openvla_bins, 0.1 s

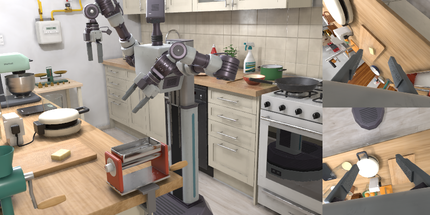R -325 -238 1654, 4 96 27, 58 20 -79, 104. L -136 -11 1427, -67 72 20, 59 67 -44, 70. Camera 582, -4 -96 -27

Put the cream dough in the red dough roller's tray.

128 128 128 128 128 128 255 109 132 128 130 125 130 171
